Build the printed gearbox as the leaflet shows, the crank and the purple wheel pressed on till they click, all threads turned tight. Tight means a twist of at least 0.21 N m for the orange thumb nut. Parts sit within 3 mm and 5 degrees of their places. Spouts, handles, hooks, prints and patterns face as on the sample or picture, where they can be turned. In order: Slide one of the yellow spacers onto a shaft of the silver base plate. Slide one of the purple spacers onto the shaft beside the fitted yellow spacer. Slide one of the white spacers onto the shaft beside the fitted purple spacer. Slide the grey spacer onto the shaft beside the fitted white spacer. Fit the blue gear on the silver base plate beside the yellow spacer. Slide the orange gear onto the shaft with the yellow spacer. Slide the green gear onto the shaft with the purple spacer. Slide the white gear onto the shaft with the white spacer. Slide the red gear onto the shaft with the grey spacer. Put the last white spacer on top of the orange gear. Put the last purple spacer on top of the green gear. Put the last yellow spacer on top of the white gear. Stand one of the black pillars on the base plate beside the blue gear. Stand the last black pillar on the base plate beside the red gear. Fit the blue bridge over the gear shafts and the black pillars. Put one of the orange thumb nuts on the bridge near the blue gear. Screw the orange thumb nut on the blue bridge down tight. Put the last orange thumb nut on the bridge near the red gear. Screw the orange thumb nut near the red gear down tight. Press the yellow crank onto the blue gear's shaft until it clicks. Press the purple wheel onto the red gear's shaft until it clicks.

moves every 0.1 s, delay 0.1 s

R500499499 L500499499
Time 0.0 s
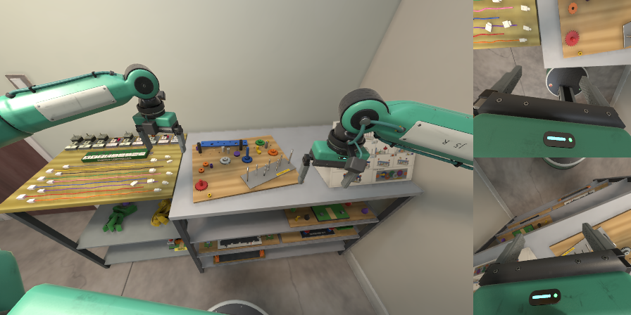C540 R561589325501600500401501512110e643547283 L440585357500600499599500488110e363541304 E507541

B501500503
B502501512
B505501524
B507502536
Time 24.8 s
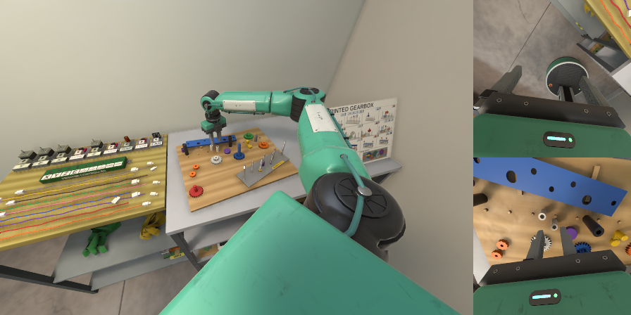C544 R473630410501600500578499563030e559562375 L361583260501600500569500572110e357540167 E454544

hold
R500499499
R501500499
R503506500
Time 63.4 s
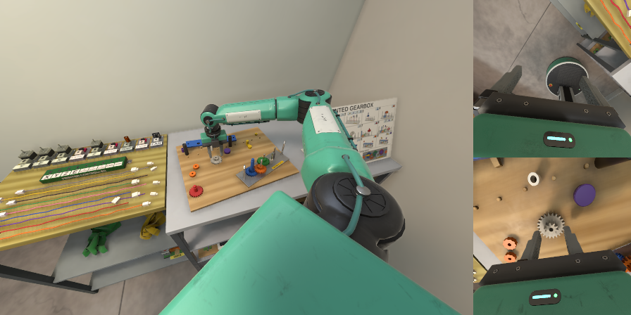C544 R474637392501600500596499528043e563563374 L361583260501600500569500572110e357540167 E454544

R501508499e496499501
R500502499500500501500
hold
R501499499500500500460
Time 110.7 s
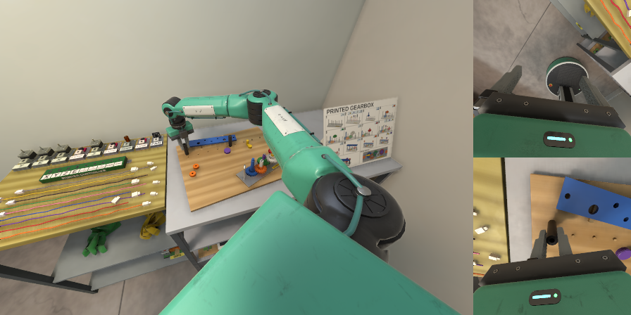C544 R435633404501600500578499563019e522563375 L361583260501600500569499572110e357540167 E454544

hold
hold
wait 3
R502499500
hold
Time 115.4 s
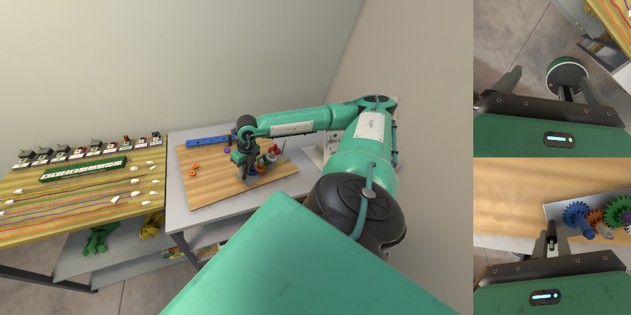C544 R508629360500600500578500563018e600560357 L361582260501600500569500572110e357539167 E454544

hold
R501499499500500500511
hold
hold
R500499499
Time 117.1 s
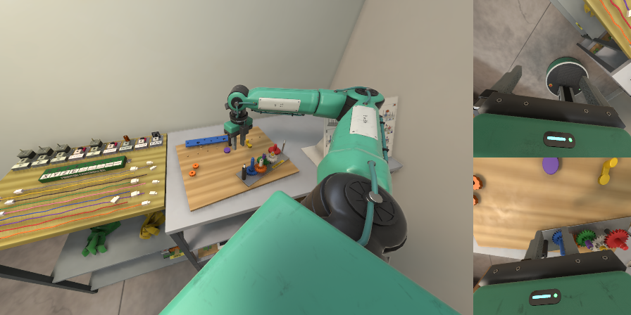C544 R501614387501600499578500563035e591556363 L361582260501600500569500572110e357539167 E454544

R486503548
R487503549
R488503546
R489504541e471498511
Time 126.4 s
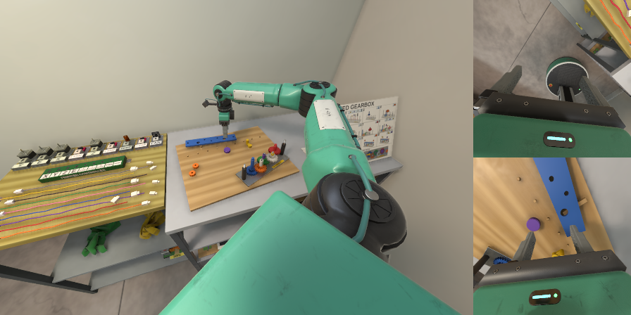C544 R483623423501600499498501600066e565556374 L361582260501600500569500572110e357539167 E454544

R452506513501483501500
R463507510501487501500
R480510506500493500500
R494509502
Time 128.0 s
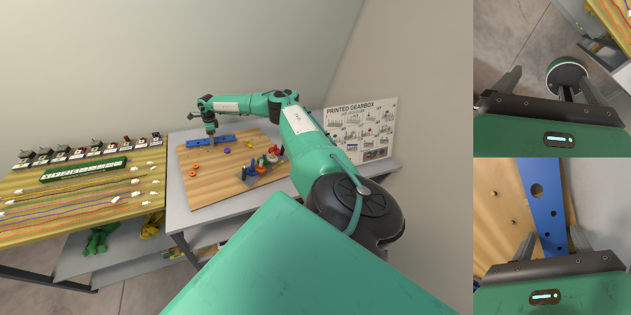C544 R465640428501600499477501597066e540563377 L361583260501600500569500572110e357539167 E454544

R501499499
R501499499500500500460
R501499499500500500460
R501499499500500500460
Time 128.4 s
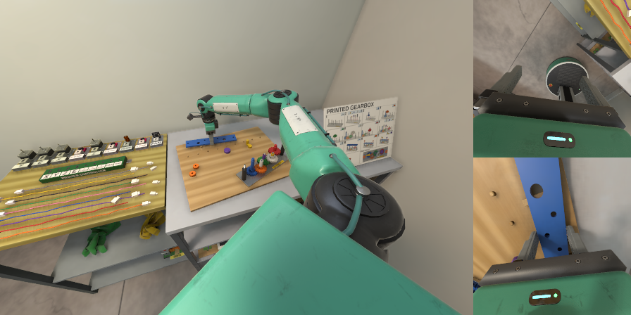C544 R464640428501600499477501597052e540564377 L361583260501600500569500572110e357539167 E454544

R501499499500500500490
R501499499500500500490
R501499499500500500490
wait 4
R501489499500501500500
R504478497500505500500
R514474491501517500500
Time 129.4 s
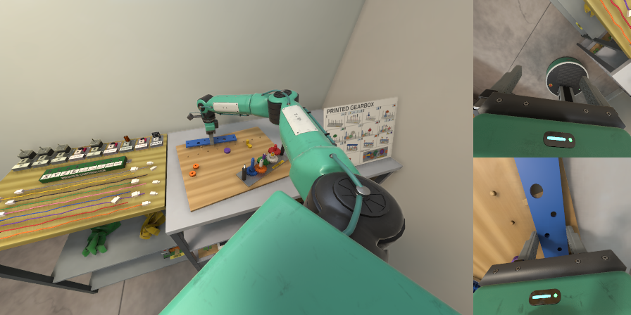C544 R465639428501600499477501597051e540563377 L361583260501600500569500572110e357539167 E454544

R525478484500530500500
R531483480500538500500
R532485479499540499500
R532486480499541499500
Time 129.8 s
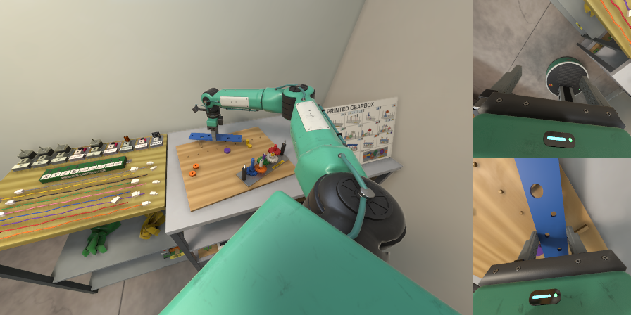C544 R473630422501600500515500599051e553559376 L361583260501600500569500572110e357539167 E454544

R532486480500541500500
R533487479500541500500
R533487479500540499500
R532486479499540499500e532496488
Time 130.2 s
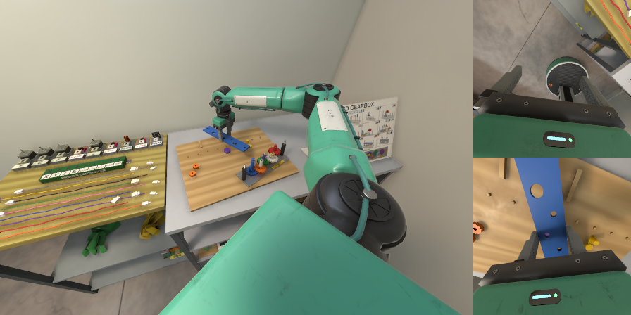C544 R489624413501600500574500568051e574557371 L361583260501600500569500572110e357539167 E454544

R531487480499541500500e531495487
R532487480500541500500
R532487479500541499500
R532486479500541499500
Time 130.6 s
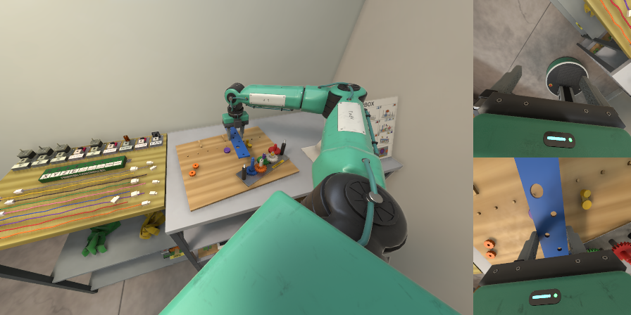C544 R502618405501600500599499515051e588556365 L361582260501600500569500572110e357539167 E454544

R532486480499541500500
R532487480500540500500
R532488480500540499500
R529488481500538499500
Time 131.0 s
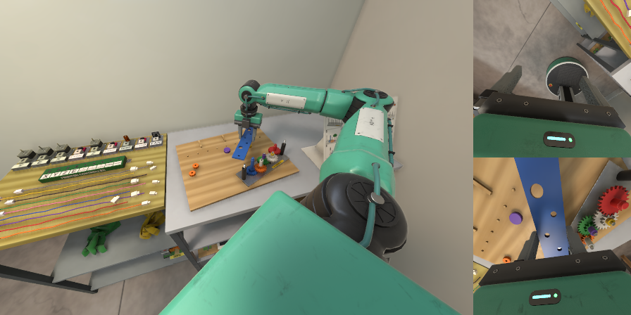C544 R514614397501600500593499463051e598557358 L361582260501600500569500572110e357539167 E454544

R526491483499533500500
R518498488499522500500
R510505493500512500500
R503505497500505500500
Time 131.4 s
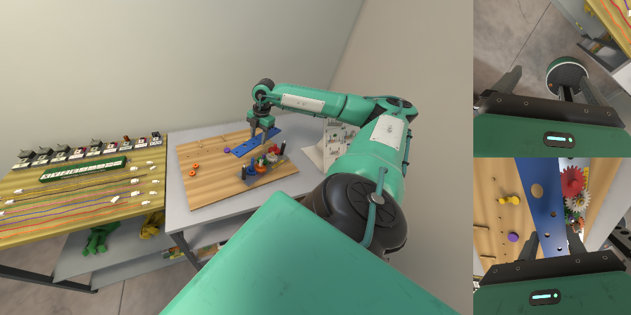C544 R524611391501600499566499425051e608559351 L361582260501600500569500572110e357539167 E454544

hold
hold
hold
R505499492
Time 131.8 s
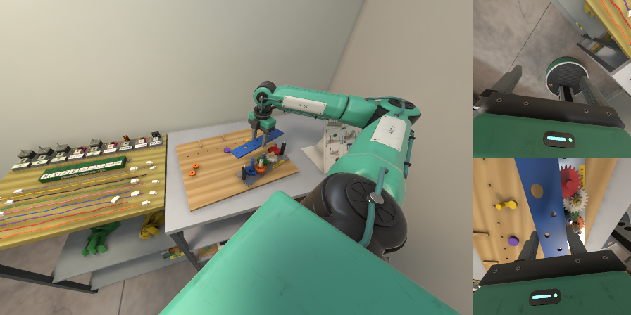C544 R525613391501600499563499422051e609559350 L361582260501600500569500572110e357539167 E454544

R510500486501500500500
R513501483
R513501483
R512501485
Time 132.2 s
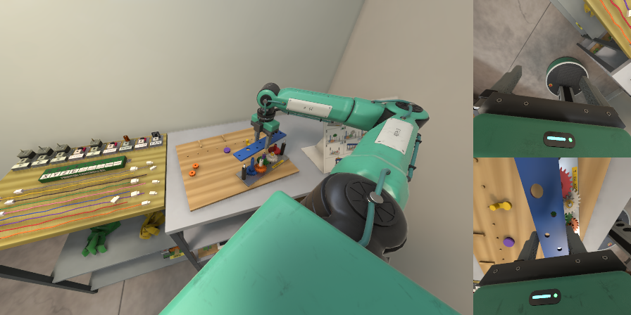C544 R528613386501600500563500422051e612560346 L361582260501600500569500572110e357539167 E454544

R510501488
R507501491e504505493
R504502494
R502503496
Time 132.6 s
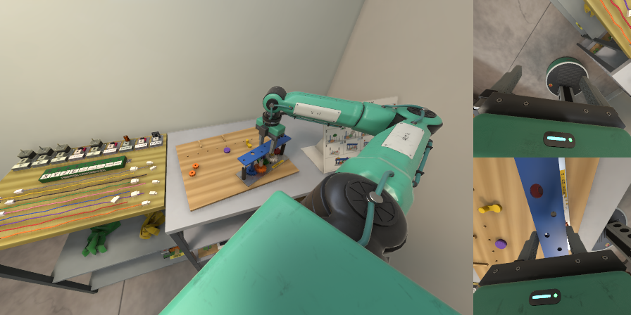C544 R532614381500600500563500422051e617562341 L361582260501600500569500572110e357539167 E454544

R501505498
R500505499
R500506499
R500507499
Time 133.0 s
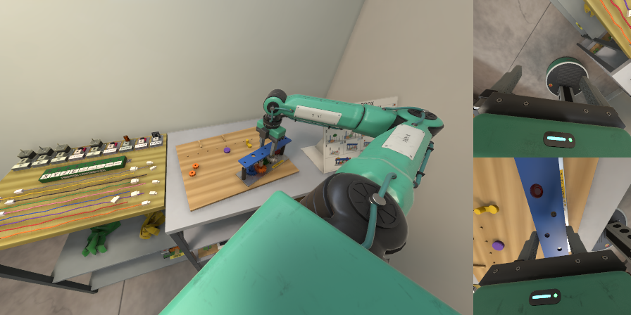C544 R533616381501600500563500422051e617562341 L361582260501600500569500572110e357539167 E454544

R500507499
R500507499
R500506499
R500506499
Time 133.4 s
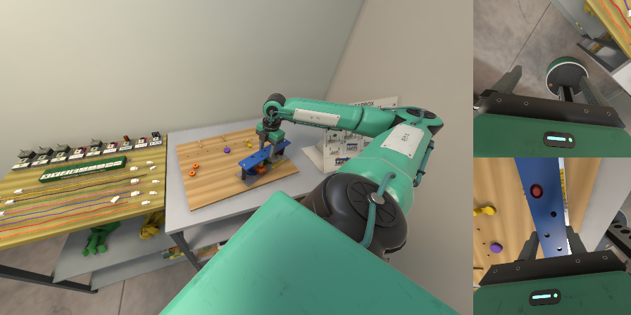C544 R533620381501600500563499422051e617562341 L361582260501600500569500572110e357539167 E454544

R500506499
R501504499
hold
R500500498500500501500
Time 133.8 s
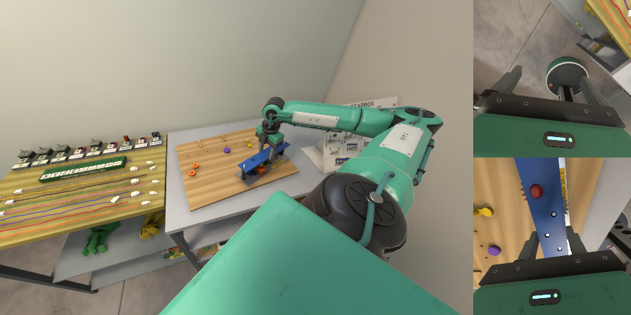C544 R533623381501600500563500422051e617562341 L361582260501600500569500572110e357539167 E454544

hold
hold
hold
R500499499499500500510
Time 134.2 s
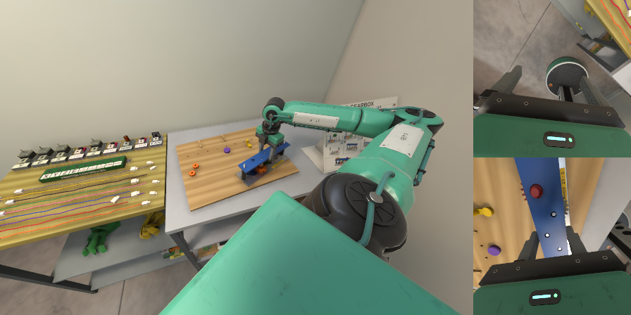C544 R533623381501600501563500422051e617562341 L361582260501600500569500572110e357539167 E454544

R500499499499500500509
hold
R500499499500500501500
R500493499
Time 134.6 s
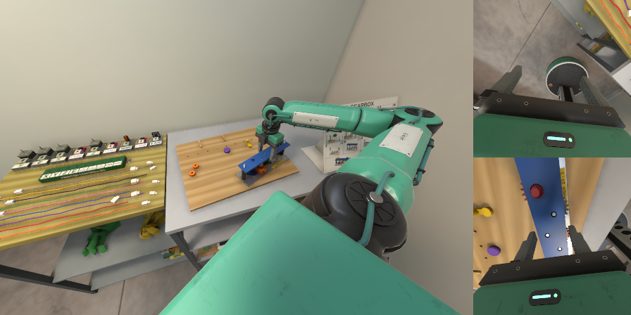C544 R533623381501600500563499422060e617562341 L361582260501600500569500572110e357539167 E454544

R500483498
R493473497500497500483
R482467496500493500500
R467475494500489500500
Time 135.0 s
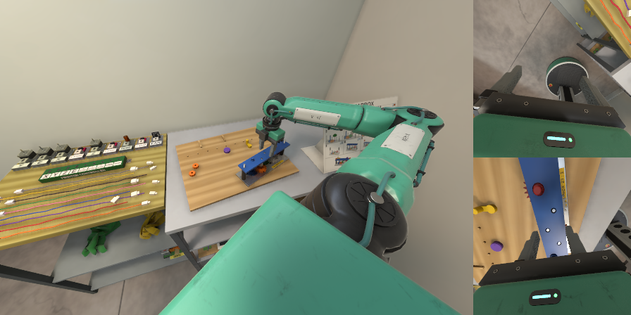C544 R530615380500600500565500424043e615561344 L361582260501600500569500572110e356539167 E454544

R455492492500485500500
R449506491500483500500
R448511491500482500500
R449512490500482500500e454491532
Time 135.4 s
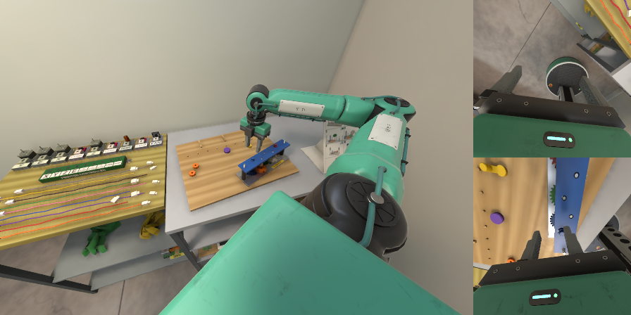C544 R514612378500600500578500438043e604558354 L361582260501600500569500572110e357539167 E454544

R449512490500482500500e451490531
R449511491501483501500
R449512491500483501500
R448512491500482501500
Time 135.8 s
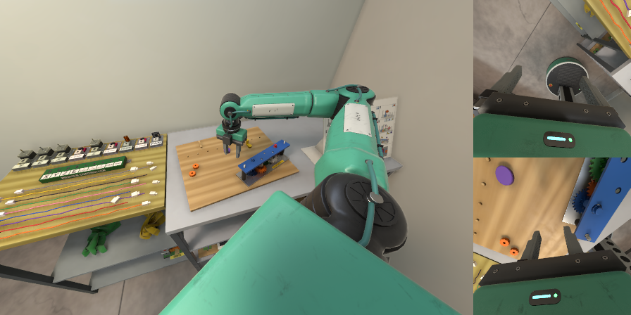C544 R489619374501600500593499463043e579555369 L361583260501600500569500572110e357539167 E454544

R448512491500482501500
R449512490500482500500e445497515
R449512490500483500500e444499513
R451510492501483501500e447503508
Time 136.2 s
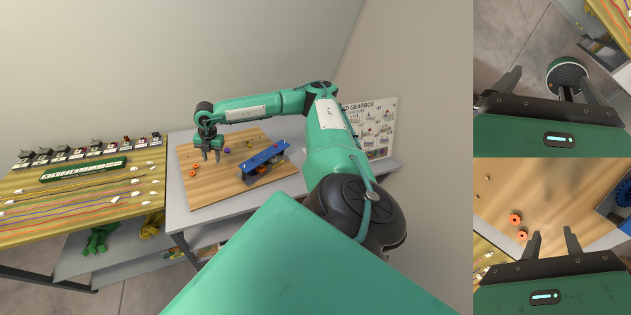C544 R470623371501600499599499486043e562554375 L361582260501600500569500572110e357539167 E454544

R454511492500484501500e451504506
R467513494500488501500
R481512497500494501500
R495512498
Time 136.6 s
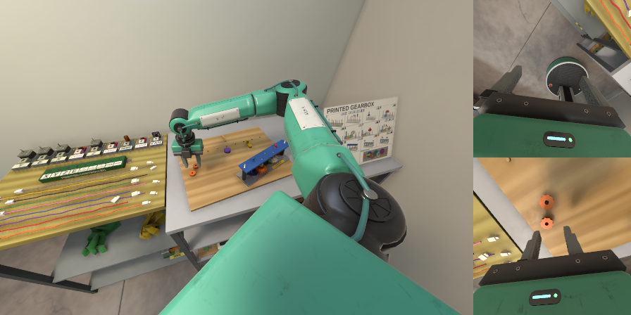C544 R451629368501600500600499509043e543557377 L361583260501600500569499572110e357539167 E454544

hold
hold
R501499500
hold
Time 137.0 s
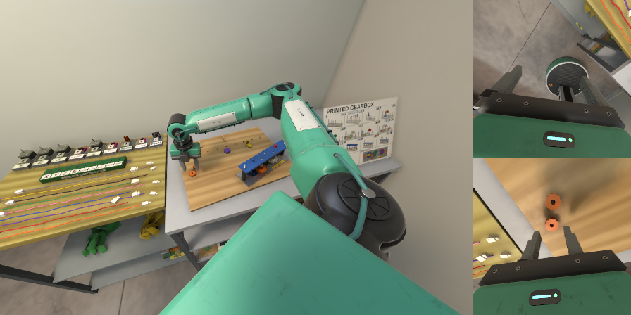C544 R449632367500600500600500510043e540558377 L361583260501600500569499572110e357539167 E454544

hold
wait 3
R501506500501499500500
R501514500
R501518500500500500500
